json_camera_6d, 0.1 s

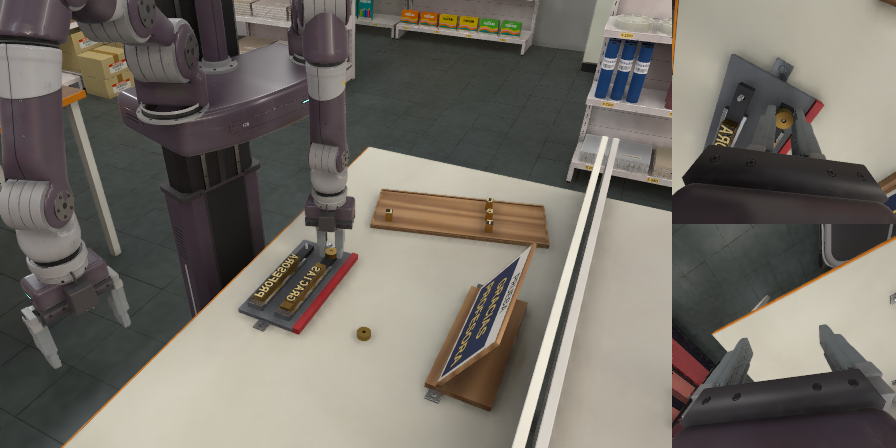R -352 159 798, 2 82 57, 68 -43 59, 94. L -10 54 1183, 2 82 57, 99 8 -14, 25. Base. Camera 751, -2 -82 -57
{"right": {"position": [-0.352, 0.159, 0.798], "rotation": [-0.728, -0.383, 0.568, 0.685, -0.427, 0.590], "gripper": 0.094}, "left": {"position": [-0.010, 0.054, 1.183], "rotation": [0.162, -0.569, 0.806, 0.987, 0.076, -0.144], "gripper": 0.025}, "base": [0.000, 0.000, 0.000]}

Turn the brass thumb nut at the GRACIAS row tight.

{"right": {"position": [-0.352, 0.159, 0.798], "rotation": [-0.728, -0.384, 0.568, 0.685, -0.427, 0.590], "gripper": 0.094}, "left": {"position": [-0.009, 0.055, 1.181], "rotation": [0.584, -0.469, 0.662, 0.811, 0.323, -0.487], "gripper": 0.018}, "base": [0.000, 0.000, 0.000]}
